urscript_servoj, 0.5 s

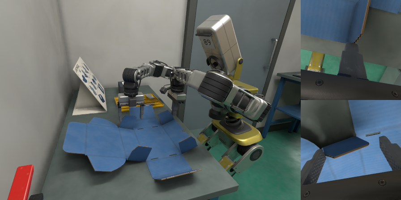R joints 106 6 -95 60 -76 94 -36, 526 -15 871, 2 0 -100, -100 0 -2, 91. L joints 117 13 -93 114 113 -83 98, 300 -15 868, 5 0 -100, 0 -100 0, 0. Torso joints 219. Base. Camera 661 690 1269, -29 -87 -39, -95 30 3
servoj([1.8419, 0.1106, -1.6638, 1.0493, -1.3199, 1.6390, -0.6338]) # right
rq_move(43) # right
servoj([2.0372, 0.2321, -1.6243, 1.9847, 1.9664, -1.4514, 1.7169]) # left
rq_move(255) # left
set_torso([0.219])
set_base([0.000, 0.000, 0.0000])

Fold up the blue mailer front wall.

servoj([1.8974, 0.1761, -1.6556, 1.2399, -1.2514, 1.6532, -0.5116]) # right
rq_move(79) # right
servoj([2.0684, 0.2350, -1.6388, 1.9030, 1.8811, -1.4828, 1.6469]) # left
